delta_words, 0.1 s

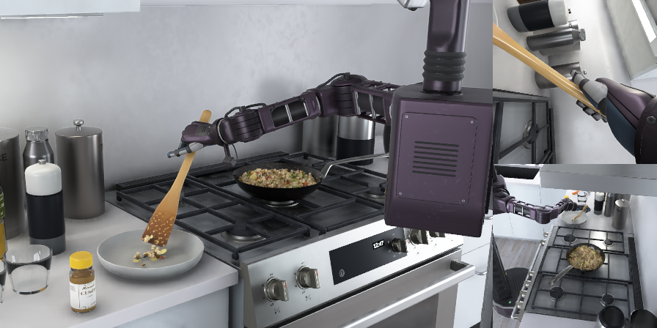R -131 397 1526, -25 70 66, -93 -36 2, 0, tips 54 81 67, 19 39 58, 4 39 55, -10 37 51, -24 40 48. Camera 580, 0 26 96, 100 -2 0

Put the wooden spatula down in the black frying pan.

R left 13 up 27 near 21 tipaway 9 ccw 4t499500500i501501498m500501498r500501499l500500500
